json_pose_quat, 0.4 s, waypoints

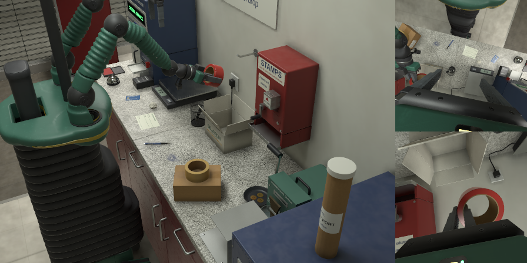R 688 -174 351, 89 2 -45, -2 100 0, 15. L 511 98 584, 0 0 -100, 0 100 0, 110. Base. Camera -124 -1774 1275, 33 76 -56, 90 -42 -4
{"right": {"position": [0.688, -0.174, 0.351], "rotation": [0.526, -0.009, 0.851, 0.007], "gripper": 0.015}, "left": {"position": [0.511, 0.098, 0.584], "rotation": [0.001, 0.000, -1.000, -0.001], "gripper": 0.110}, "base": [0.000, 0.000, 0.000]}

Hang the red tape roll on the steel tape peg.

{"right": {"position": [0.805, -0.162, 0.399], "rotation": [0.708, -0.001, 0.706, 0.003], "gripper": 0.000}, "left": {"rotation": [0.002, 0.000, -1.000, 0.000]}}
